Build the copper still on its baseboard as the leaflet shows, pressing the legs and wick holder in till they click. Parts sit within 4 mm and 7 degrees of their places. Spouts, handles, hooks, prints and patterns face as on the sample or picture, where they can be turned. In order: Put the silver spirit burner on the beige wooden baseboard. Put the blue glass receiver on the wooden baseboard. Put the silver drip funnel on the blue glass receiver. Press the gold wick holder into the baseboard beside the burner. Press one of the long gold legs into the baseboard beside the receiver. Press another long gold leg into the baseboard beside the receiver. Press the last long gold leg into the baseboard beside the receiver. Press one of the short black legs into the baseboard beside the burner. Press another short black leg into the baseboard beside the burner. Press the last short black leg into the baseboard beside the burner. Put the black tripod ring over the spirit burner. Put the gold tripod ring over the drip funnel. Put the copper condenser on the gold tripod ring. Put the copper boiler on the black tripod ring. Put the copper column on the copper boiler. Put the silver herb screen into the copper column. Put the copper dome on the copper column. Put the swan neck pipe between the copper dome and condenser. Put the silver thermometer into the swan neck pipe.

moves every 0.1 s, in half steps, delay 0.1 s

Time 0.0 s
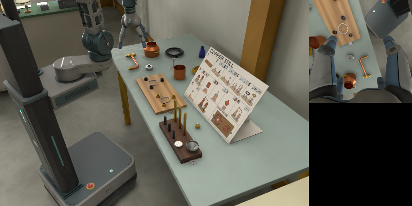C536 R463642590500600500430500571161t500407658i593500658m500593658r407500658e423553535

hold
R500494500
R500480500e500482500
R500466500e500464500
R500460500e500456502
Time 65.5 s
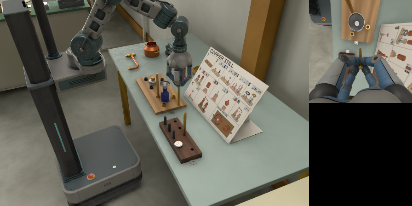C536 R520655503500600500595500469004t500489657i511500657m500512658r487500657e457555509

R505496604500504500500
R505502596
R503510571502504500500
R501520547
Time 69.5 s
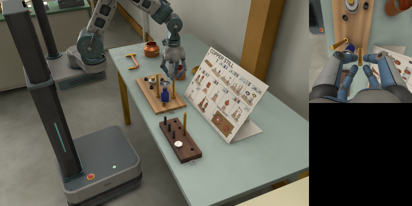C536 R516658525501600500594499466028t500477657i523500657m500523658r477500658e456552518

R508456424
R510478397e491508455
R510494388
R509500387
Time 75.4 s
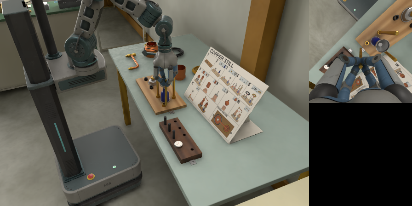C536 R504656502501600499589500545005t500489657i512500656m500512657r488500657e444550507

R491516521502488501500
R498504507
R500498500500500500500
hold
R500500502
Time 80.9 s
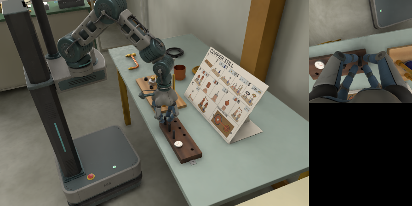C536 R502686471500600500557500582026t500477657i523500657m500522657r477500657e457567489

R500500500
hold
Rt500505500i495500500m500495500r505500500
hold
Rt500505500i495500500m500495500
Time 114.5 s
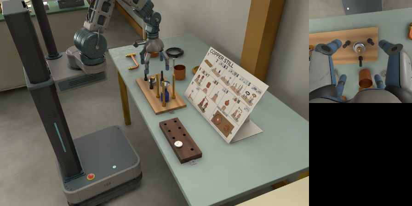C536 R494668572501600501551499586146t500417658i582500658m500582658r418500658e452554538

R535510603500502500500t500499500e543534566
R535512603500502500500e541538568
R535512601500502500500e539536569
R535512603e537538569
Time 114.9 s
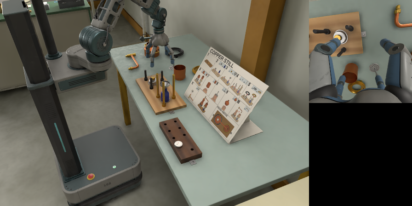C536 R501671594500600500553500585149t500416658i583500658m500583658r416500658e462561553

R535512603502502500500e535536568
R535510601
R535510601501502498500
R535510603500502498500
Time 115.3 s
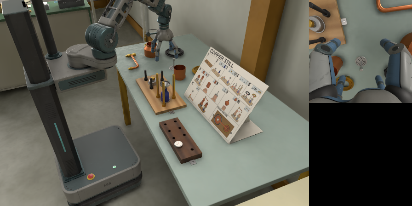C536 R509673616500600500554500584149t500416658i583500658m500583658r416500658e469570569

R535510603
R537512602502502500500
R537512600
R535512601501502498500
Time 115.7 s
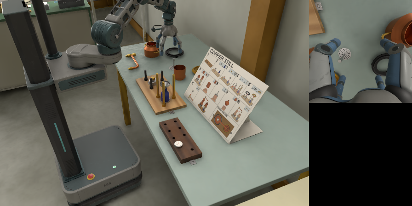C536 R516675638499600500555500583149t500416658i583500658m500583658r416500658e476580586

R533514603500502498500
R535518601500502498500
R532526591501502498500
R527534578501502498500
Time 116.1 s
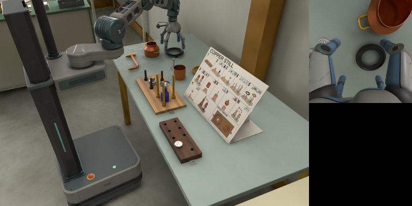C536 R523679659500600499557501582149t500416658i583500658m500583658r416500658e480594605

R519542553
R511546528
R506528509
R502508501
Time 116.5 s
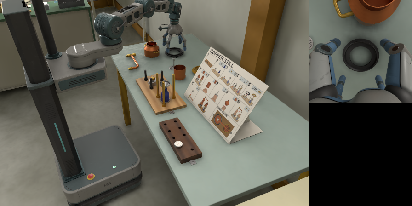C536 R526687666500600499557501582149t500416658i583500658m500584658r416500658e480605614

hold
hold
R500522500e502522501
R500544500
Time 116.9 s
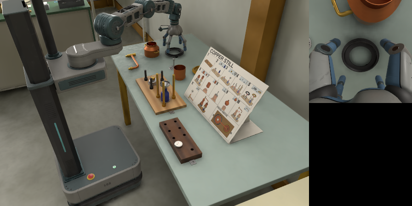C536 R526689666500600500557500582149t500416658i583500658m500584658r416500658e480606614

R500548500
R500536500
R500520500
hold
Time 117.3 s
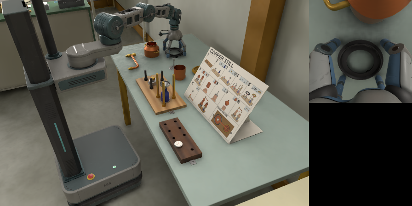C536 R526697666500600500557500582149t500416658i583500658m500584658r416500658e480611614

hold
hold
Rt500505500i495500500m500495500r504500500
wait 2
Rt500504500i496500500m500496500r504500500
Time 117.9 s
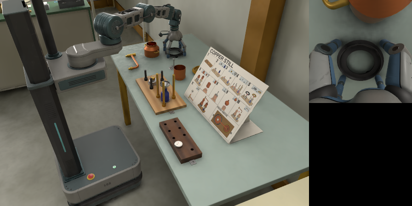C536 R526697666501600500557500582139t500421658i579500658m500579658r420500658e480611614

Rt500505500i496500500m500496500
Ri496500500m500496500r503500500
Rt500505500i495500500m500496500r503500500
Rt500505500i495500500m500496500r503500500
Rt500499500i495500500m500496500r504500500
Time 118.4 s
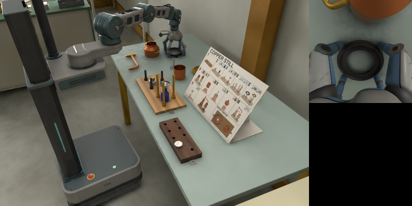C536 R526697666500600500557500582129t500426657i573500657m500574658r425500658e480611614

Rt500499500i501500500m500501500
Rt500501500i499500500m500499500r499500500
Rt500509501i489500501m500489501r509500501
Rt500516501i477500501m500478501r520500501
Rt500520500i470500499m500470499r529500500
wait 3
R499470496500502500500
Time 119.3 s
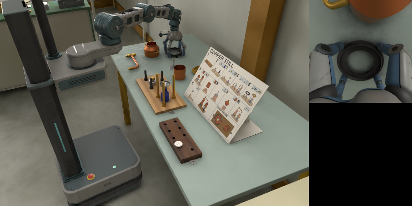C536 R526697666501600500557500582126t500428657i572500658m500573658r427500658e480611614

R498440490
R490422467500506500500
R478422442500508502500
R470434419500508502500e492410416
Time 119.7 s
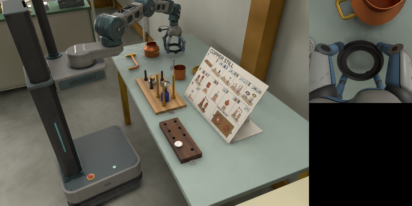C536 R524684660500600500560500580126t500428657i572500658m500573658r427500658e480597606

R465450408500508500500e482420410
R462464404500510500500e479432413
R462472404500510502500
R463476400499508502500
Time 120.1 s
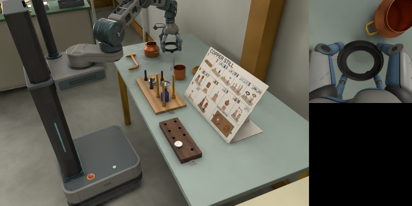C536 R516676640501600501565499576126t500428657i572500658m500573658r427500658e475581587

R463480400499508502500
R464480402499508502500
R463480400499508502500
R463480400500510500500
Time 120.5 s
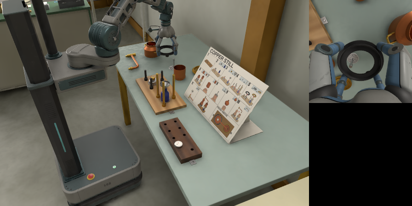C536 R509672619501600500570499572126t500428657i572500658m500573658r427500658e469570570

R463480400500510500500
R462478402499508502500
R464480402499508502500
R464480402499508502500
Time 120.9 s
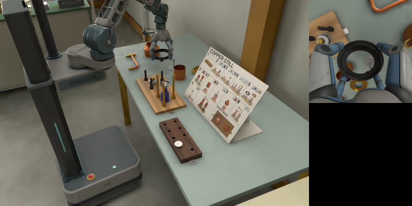C536 R500668595501600501575499566126t500428657i572500658m500573658r427500658e461560554

R464480402498510500500
R464482402498510500500i472501499m499471499r527501499e452474431
R464488404498508500500i472501499m499471499r527501499
R466500410500508502500i472501499m499471499r527501500
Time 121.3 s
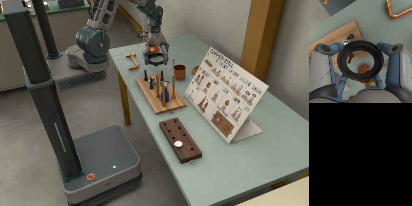C536 R493665576501600500579499562126t500428657i572500658m500573658r427500658e451554539

R471514423500508502500i472501499m499471499r527501500
R481530449i472501499m499471499r527501500
R490538476498504500500i472501499m499471499r527501500
R498526492i472501499m498471499r527501500
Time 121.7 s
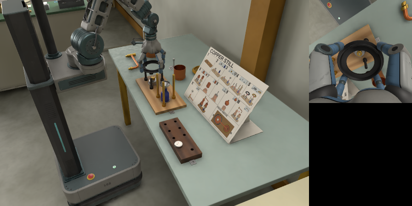C536 R488671565501600500581499558126t500428657i572500658m500573658r427500658e449554535

R500508498i472501499m498471499r527501500
Ri472501499m498471499r527501500
Ri472501499m498471499r527501500
R500498502i472501499m498471499r527501500
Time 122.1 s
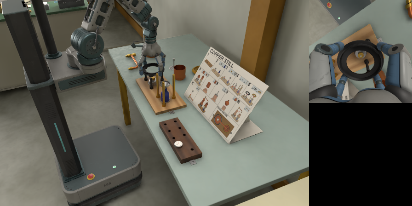C536 R488673565501600500582500558126t500428657i572500658m500573658r427500658e450554535

R500506502i472501499m498471499r527501500
R498514500500502502500i472501499m498471499r527502500
R498516500i472502499m498471499r527502500
R500512500i472502499m498471499r527502500
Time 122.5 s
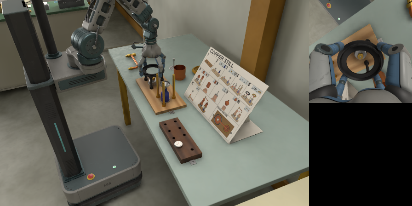C536 R488676565500600500582500557126t500428657i572500658m500573658r427500658e451555536

R500512500i472502499m498471499r527502500
R500510500i472502499m498471499r527502500
R498506500i472502499m498471499r527502500
Ri472502499m498471499r527502500
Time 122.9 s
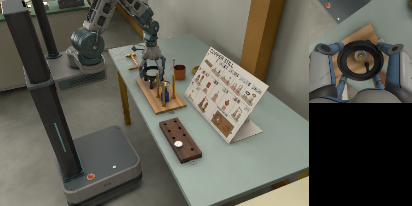C536 R488678565500600500582500557126t500428657i572500658m500573658r427500658e453556537

Ri472502499m498471499r527502500
R500498500i472502499m498471499r527502500
R500500500t500514500i479501500m498478500r521501500
Rt500505501i493500501m499493501r507500501
Rt500499500i501500500m500501500r499500500
Rt500497500i503500500m500503500r497500500
Rt500495500i505500500m500505500r495500500
Rt500489500i511500500m500511500r489500500
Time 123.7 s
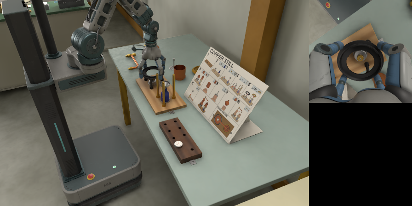C536 R488678565500600500582500557132t500425657i575500658m500576658r424500658e453556537

Rt500491500i509500500m500509500r491500500
Rt500495500m500505500r495500500
hold
Rr501500500
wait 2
R502470500t500505500i496500500m500495500r504500500
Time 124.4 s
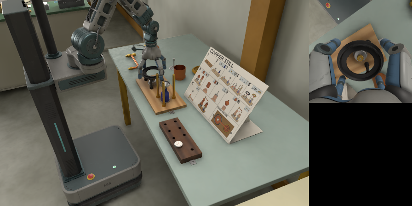C536 R488678565500600500582500557149t500416657i584500658m500584658r416500658e453556537

R509444504
R539444517500502500500t500505500i496500500
R576462533500504500500t500504500i496500500m500496500r503500500
R597478542500504500500i496500500r503500500e552524527
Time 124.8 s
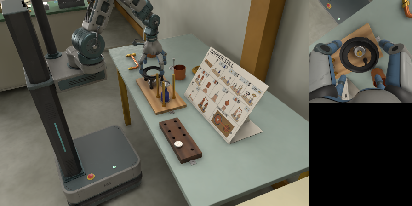C536 R494668567500600500583500556138t500422657i580500658m500579658r420500658e453554536

R599486544500506500500t500501500i501500500m500501500r500500499e557536529
R597490542500506500500t500505501i494500501m500493501r506500501e562536534
R599492542500506498500t500501500i499500500m500499500r502500500e565534540
R599494544500506498500t500504501i494500501m500494501r505500501e563538540
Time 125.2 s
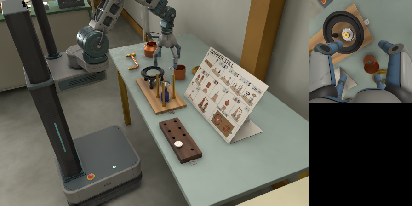C536 R515665576499600500585501553132t500425658i576500658m500576658r423500658e467562544

R599492544500506498500t500498499i501500499m500502499r500500499
R599496542501506498500r499500499
R599502544501506498500
R599510544500506498500t500499500
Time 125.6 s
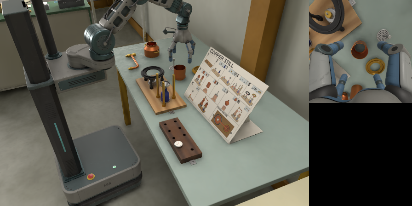C536 R536664585499600500587501549132t500425657i576500658m500576658r425500658e481572553

R597520542500504498500
R592538539500504498500
R583554535501506498500
R562570528501506498500
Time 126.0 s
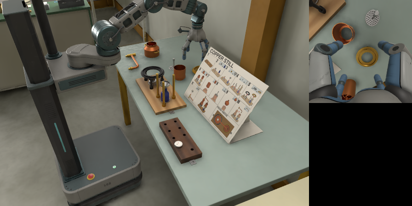C536 R556670594499600500589501546134t500424657i576500657m500576657r424500657e496588565

R542576519499506496500
R523570511499504496500e513562519
R512556505
R504532501
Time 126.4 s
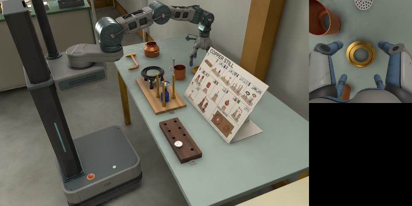C536 R564685598499600500590501543134t500424657i576500657m500577657r424500657e500602570

R502510500
R500502500
hold
R500504500
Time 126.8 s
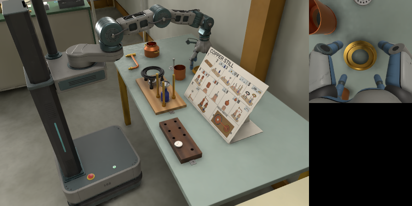C536 R564688598500600500590500543134t500424657i576500657m500577657r424500657e500602570

R500522498
R500540498
R500544500
R500536502
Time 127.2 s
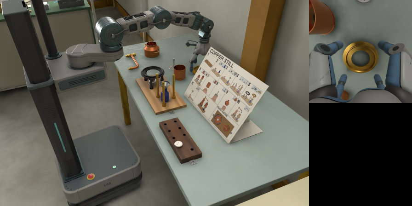C536 R564693597500600500590500543134t500424657i576500657m500577657r424500657e501606571

R500520500
hold
R500500500
hold
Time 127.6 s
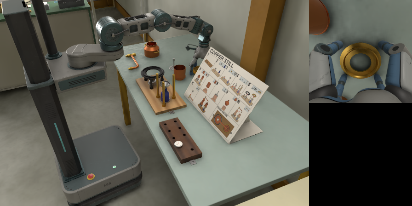C536 R564697597500600500590500543134t500424657i576500657m500577657r424500657e501608571

Rt500505500i495500500m500495500r505500500
hold
Rt500505500i495500500m500495500r505500500
Rt500505500i495500500m500495500r506500500
Rt500505500i494500500m500494500r506500500
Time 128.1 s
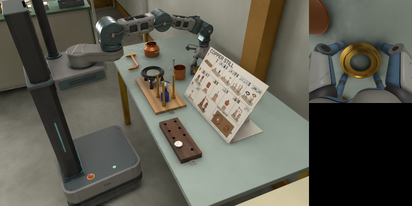C536 R564697597500600500590500543124t500429657i572500657m500572657r428500657e501608571

Rt500505500r506500500
Rt500501500i495500500m500494500r506500500
Ri499500500m500494500r501500500
Rt500504500i494500500r506500500
Rt500512500i483500500m500485500r516500500
Rt500519499i473500498m500475498r526500498
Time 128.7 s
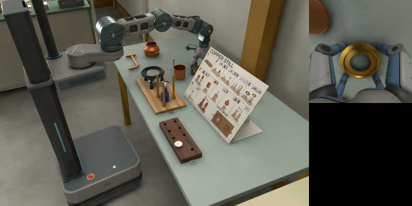C536 R564697597500600500590500543114t500433657i567500657m500566657r434500657e501608571

Rt500520499i471500498m500472498r529500498
hold
Rt500518499
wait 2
R498470500500502500500
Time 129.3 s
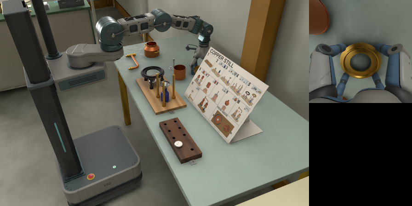C536 R564697598500600500590500543112t500434657i566500657m500565657r435500658e501608571

R495440497
R485412487502506500500
R470404478500508500500e475420463
R457408465500508500500
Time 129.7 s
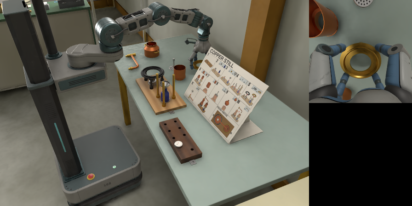C536 R561682595501600500592499539112t500434657i566500657m500565657r435500658e498595567

R442420456500508502500
R430436447500508502500
R424448442500508502500
R421458437500510502500
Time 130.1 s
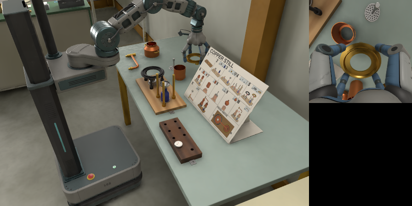C536 R547668585501600500594499534112t500434657i566500657m500565657r435500658e487576554

R420462435500510502500
R422466433499508502500
R427466429499508502500
R432466424500508502500
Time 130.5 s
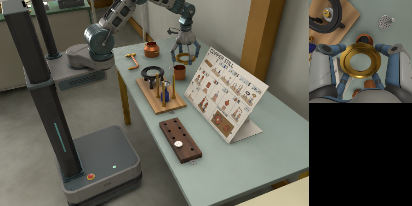C536 R531661571501600500596499527112t500434657i566500657m500565657r435500658e473563542

R435464419500510502500e435464436
R440464416500510502500
R446466412499508502500
R452468411499508502500
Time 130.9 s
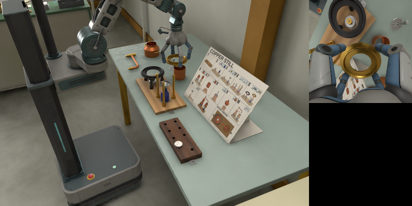C536 R519654553501600500598499521112t500434657i566500657m500565657r435500658e459555529

R455468410500510502500
R457468408500508502500
R459472407499508502500
R462486412498508500500
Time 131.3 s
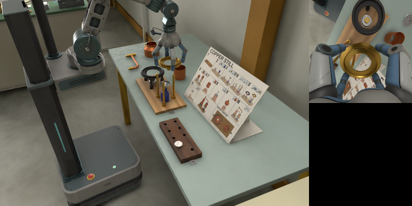C536 R509648533500600500599500515112t500434657i566500657m500565657r435500658e447550518

R465502424500508500500
R478522450500506502500
R490536476
R496526493498502500500i472499497m501473497r527499497
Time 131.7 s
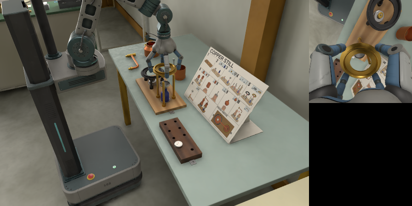C536 R504652522500600501599500511112t500434657i566500657m500565657r435500658e443550513

R498508499i471499497m501473497r527499497
Ri472499497m501473497r527499497
Ri472499497m501473497r527499497
Ri472499497m501473497r527499497
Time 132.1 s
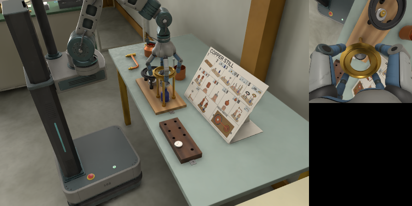C536 R504654521500600500599500510112t500434657i566500657m500565657r435500658e443550514

R500506500500496500500i472499497m501473497r527499497
R500514500500492500500i472499497m501473497r527499497
R500516500500494500500i472499497m501473497r527499497
R500512500i472499497m501473497r527499497
